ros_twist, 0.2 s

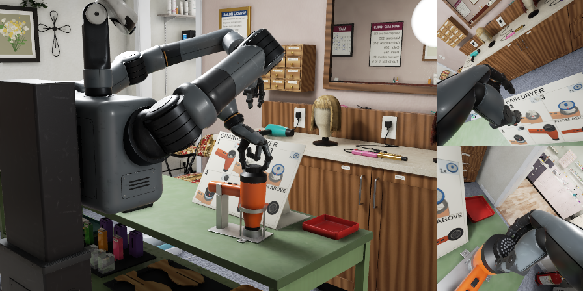R 541 -71 1047, -1 0 -100, 33 -94 -1, 45, tips 23 14 124, 26 76 125, 6 75 124, -13 41 61. L 711 63 1219, 0 0 -100, -98 -21 0, 21, tips 17 -20 124, 26 -72 125, 6 -44 75, -13 -40 67. Base. Camera -611 -954 1373, 73 66 -18, 67 -75 0

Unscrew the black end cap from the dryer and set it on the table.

right_twist: {linear: {x: 0.004, y: 0.000, z: 0.007}, angular: {x: -0.04, y: -0.03, z: 1.92}}
right_gripper: {position: 0.030}
right_thumb: {thumb_x: -0.012, thumb_y: 0.005, thumb_z: 0.001}
right_index: {index_x: 0.000, index_y: 0.000, index_z: 0.000}
right_middle: {middle_x: 0.000, middle_y: 0.000, middle_z: 0.000}
right_ring: {ring_x: 0.000, ring_y: 0.005, ring_z: -0.009}
left_twist: {linear: {x: 0.000, y: 0.000, z: 0.000}, angular: {x: 0.00, y: 0.00, z: 0.00}}
left_gripper: {position: 0.022}
left_thumb: {thumb_x: 0.000, thumb_y: 0.000, thumb_z: 0.000}
left_index: {index_x: 0.000, index_y: 0.000, index_z: 0.000}
left_middle: {middle_x: 0.000, middle_y: 0.000, middle_z: 0.000}
left_ring: {ring_x: 0.000, ring_y: 0.000, ring_z: 0.000}
cmd_vel: {linear: {x: 0.000, y: 0.000}, angular: {z: 0.00}}
